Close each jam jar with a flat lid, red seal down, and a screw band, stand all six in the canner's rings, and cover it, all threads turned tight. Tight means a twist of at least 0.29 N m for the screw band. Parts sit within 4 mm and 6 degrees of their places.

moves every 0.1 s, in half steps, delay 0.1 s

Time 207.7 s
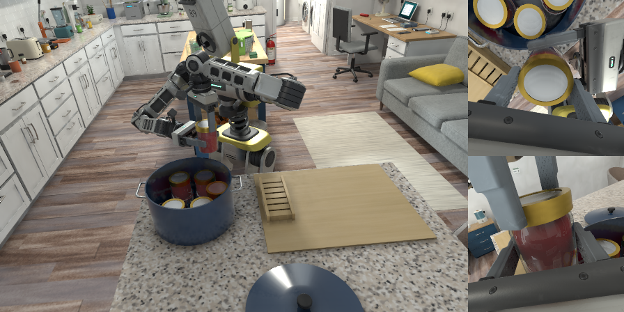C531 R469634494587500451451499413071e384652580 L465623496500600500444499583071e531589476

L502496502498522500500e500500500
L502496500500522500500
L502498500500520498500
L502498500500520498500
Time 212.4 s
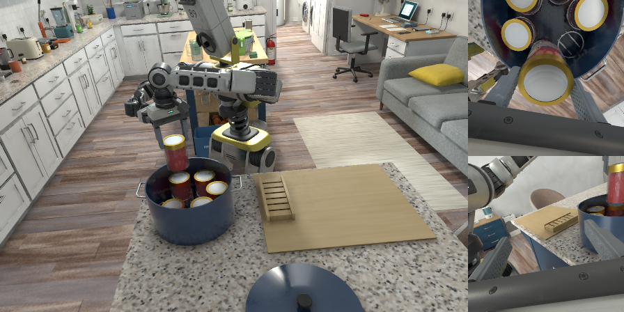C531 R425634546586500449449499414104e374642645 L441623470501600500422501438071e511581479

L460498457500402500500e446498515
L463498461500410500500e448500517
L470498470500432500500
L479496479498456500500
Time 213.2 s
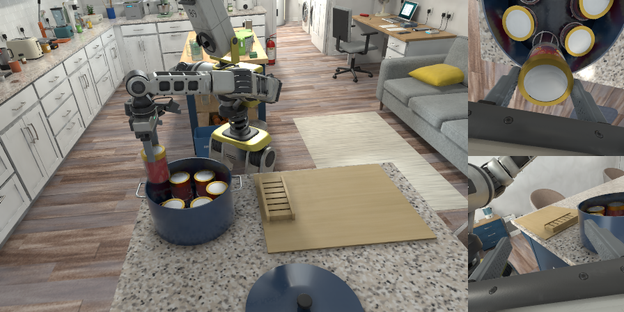C531 R425634546586500449449499414104e374642645 L429624457501600500505500400071e494581484

L502524502
L504554503
L506586501
L502600500
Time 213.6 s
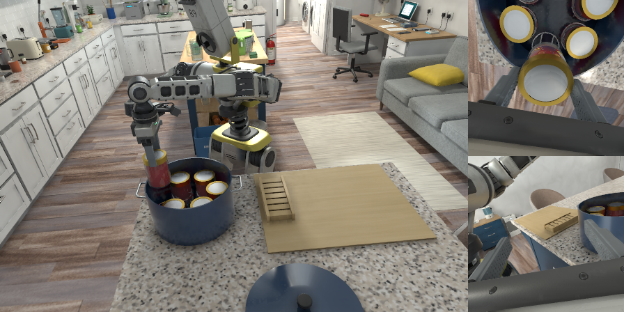C531 R425634546586500449449499414104e374642645 L429628458501600500505500400071e496584482

L500600502
L500586502
L500570502500500502500
L500556500
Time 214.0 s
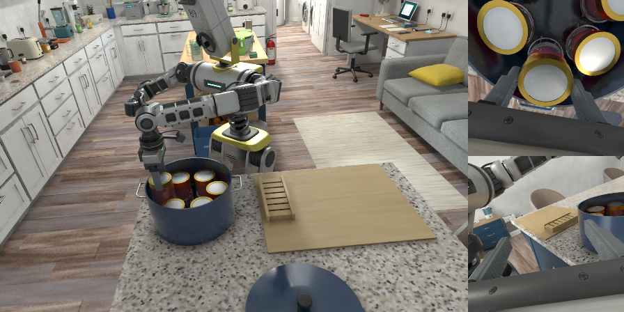C531 R425634545586500449449499414104e374642645 L429652458501600500505500400071e498593478

L502540500
L500530502500500500512e496510499
L500514502500500500500e494500501
L500502502
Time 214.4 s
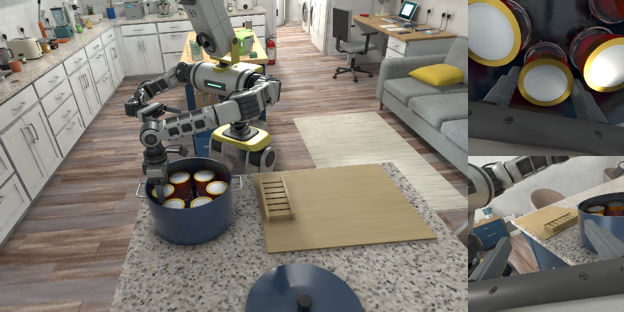C531 R425634545586500449449499414104e374642645 L429663458500600500505500400077e498598477

hold
hold
hold
hold
L500478500
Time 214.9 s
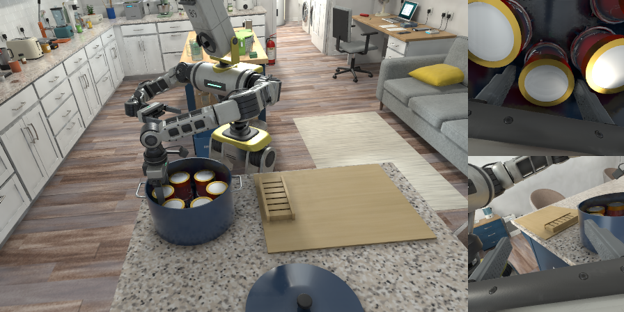C531 R425634546586500449449499414104e374642645 L429663458500600500505500400083e498597477

L502454498
L507444495500496502500
L513452490501490504481
L524462483499486508500
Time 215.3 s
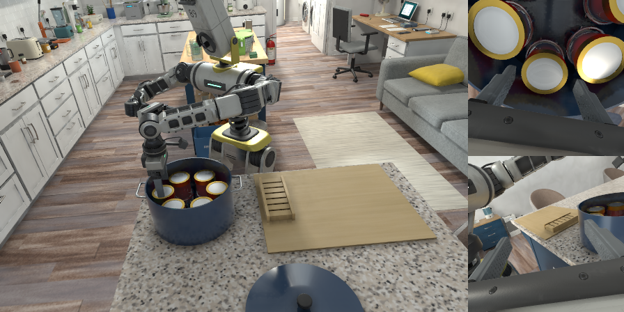C531 R425634546586500449449499414104e374642645 L430655457499600500506500400083e500594478

L537474473499482510500
L555478458498472516500
L570482446495462521500
L584484434493456523500
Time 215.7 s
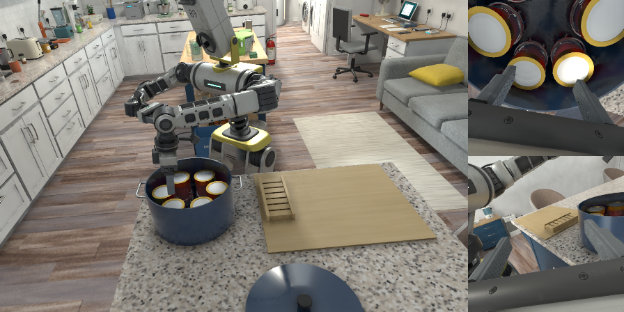C531 R425634546586500449449499414104e374642645 L440648450488599497525500403080e512591476

L594488429491454523500
L599490424489454524500e610510510
L601494422487452522500e603512519
L603500422485452520500e594520522
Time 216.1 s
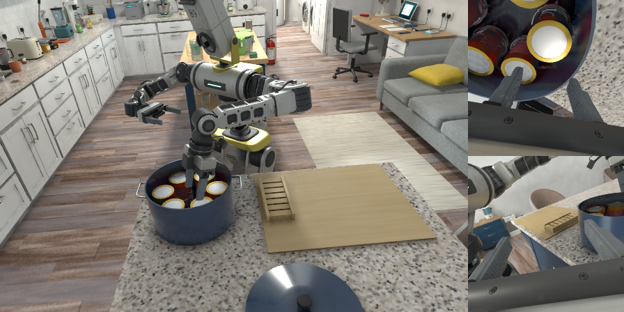C531 R425634546586500449449499414104e374642645 L461645434474595483557501418064e537593476

L603504422482452518500
L602508420478452517500
L604512420478450515500
L607516421478452513500
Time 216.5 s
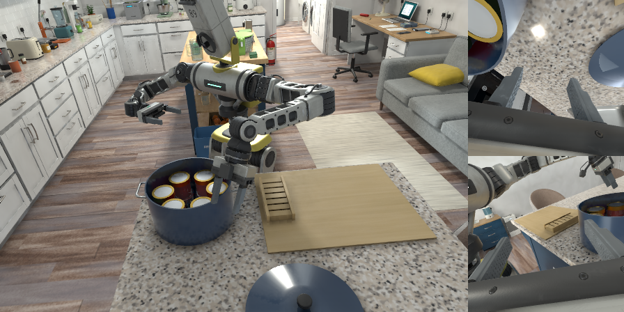C531 R425634546586500449449499414104e374642645 L484646416472587459583501445064e556599481

L607520421475452511500
L607526421475454509500
L605528424475456507500e522512515
L602526430476458503500e511508507
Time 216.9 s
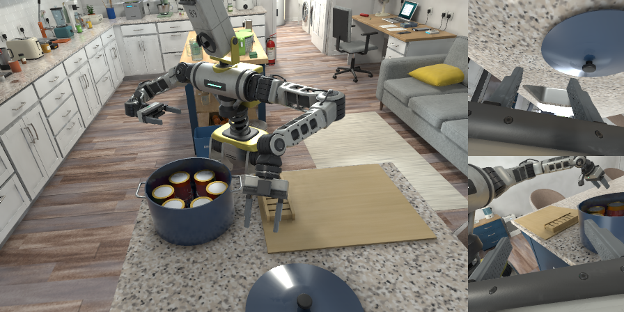C531 R425634546586500449449499414104e374642645 L505650401482577439596501473064e565605486

L592522435478462501500
L572520450484472500500
L548514467490482499500
L524506485
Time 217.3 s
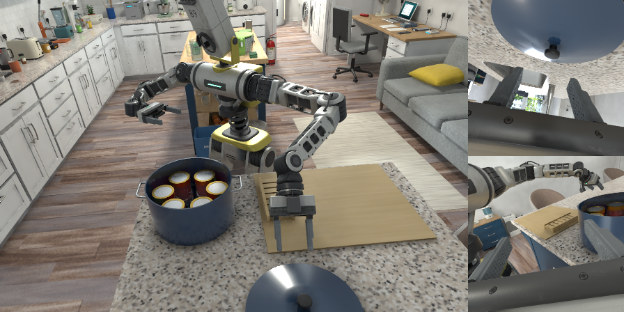C531 R425634546586500449449499414104e374642645 L526656387500565424600501502064e567607487

L505500495498498500500
hold
hold
L498520486
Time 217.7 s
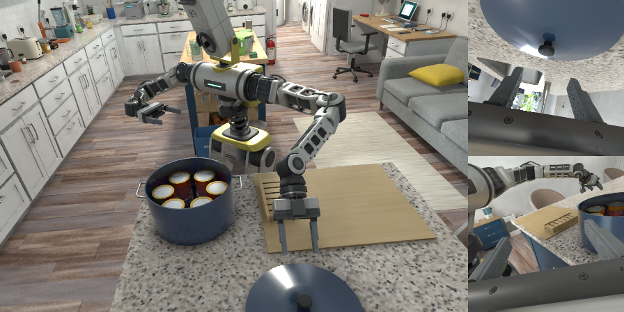C531 R425634546586500449449499414104e374642645 L528656386502564423600502504064e566608487

L498542468500500498500
L497560450
L498570440
L498564440
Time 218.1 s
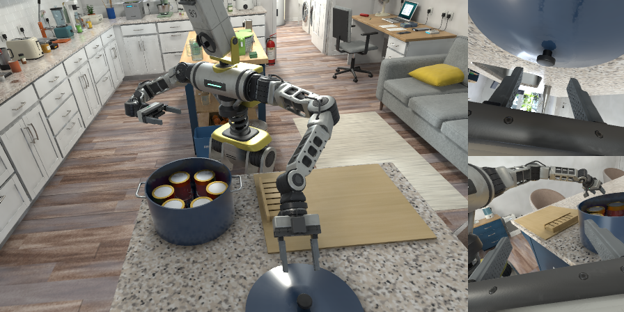C531 R425634546586500449449499414104e374642645 L527667378502564423600501504064e559608482

L499548446500500500500
L501532460
L501522474
L500510486
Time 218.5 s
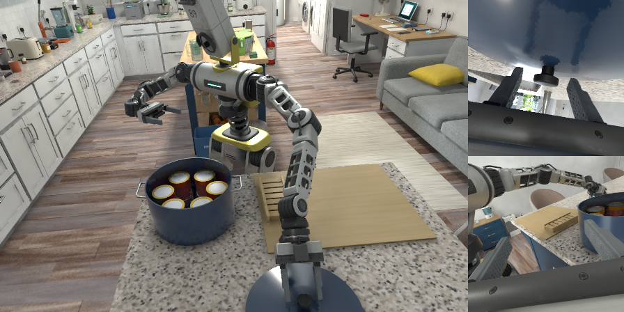C531 R425634546586500449449499414104e374642645 L527676367502564424600501504064e544615475

hold
hold
L500500500500500500460
L500500498500500500460
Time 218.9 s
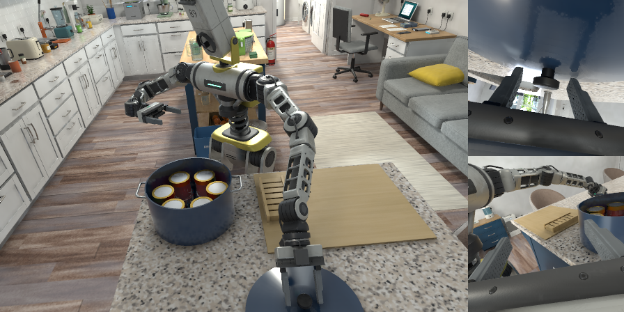C531 R425634546586500449449499414104e374642645 L527677366502564423600501504064e541617474

L500500498500500500460
L500500500500500500465
hold
hold
hold
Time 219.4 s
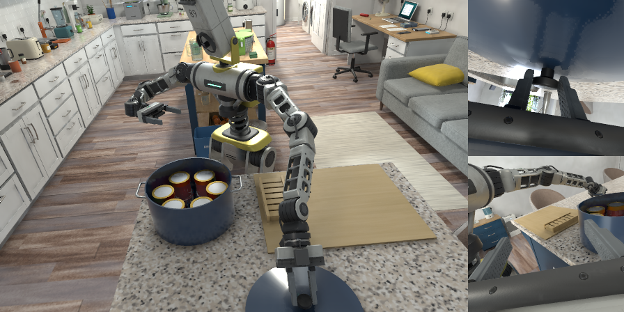C531 R425634546586500449449499414104e374642645 L527677366503564423600501504035e540617474

hold
L500474500
L498444500
L491422507498506500500
L481414521498512500500
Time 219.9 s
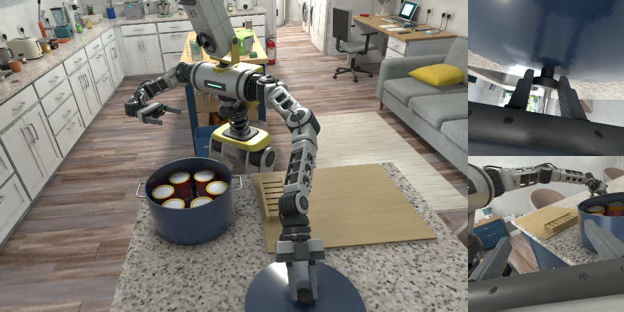C531 R425634545586500449449499414104e374642645 L527670366502565424600500504035e542614475

L468414536500520500500
L452414553500528500500
L438416569498532502500
L428420580498532502500
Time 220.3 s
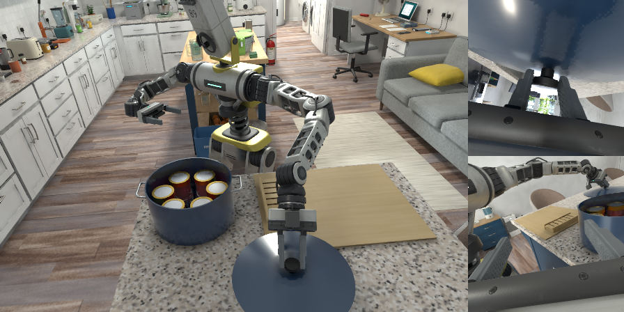C531 R425634545586500449449499414104e374642645 L519652375490565425599500486035e555606480

L419432589498530500500
L414446596500530500500
L412460600500536502500
L411468605500544502500
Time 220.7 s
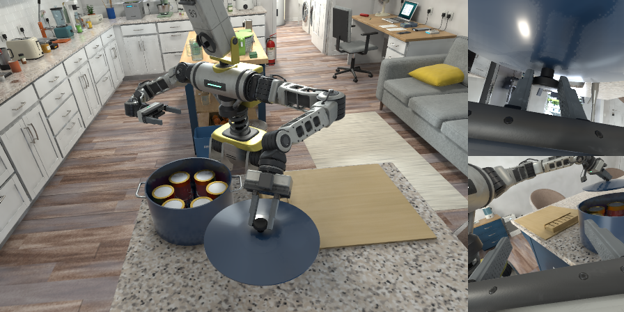C531 R425634545586500449449499414104e374642645 L501639395472565429593500464035e566605486

L407478607500544502500
L405486609498542500500e509496509
L408494611498540500500
L408496611500538502500
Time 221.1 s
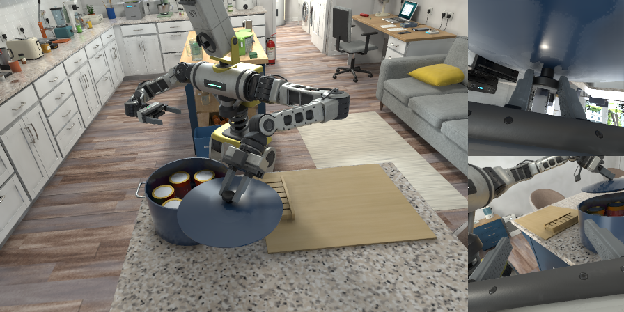C531 R425634545586500449449499414104e374642645 L482635419451564441577500436035e569606489

L408500611502536500500
L408498611500534500500
L413498608500532502500e469480482
L421498601500530502500e465476480
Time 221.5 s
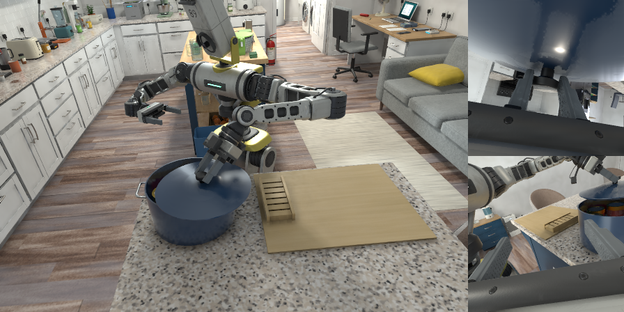C531 R425634545586500449449499414104e374642645 L462635442438565456558500418035e566604487

L438496579500522500500e467480482
L457498554500514500500e476484487
L479498527500508502500
L495496509
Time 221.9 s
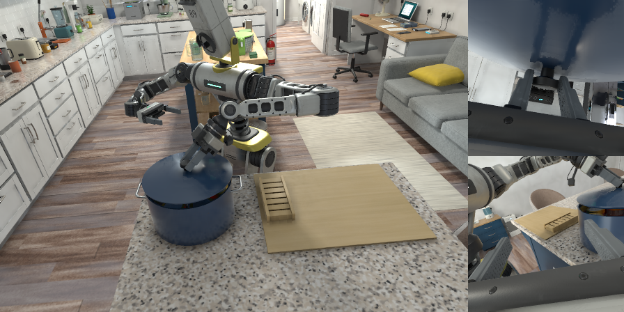C531 R425634546586500449449499414104e374642645 L450635458432565466545501411035e559600483

hold
hold
L498510500500500498500
L498522498
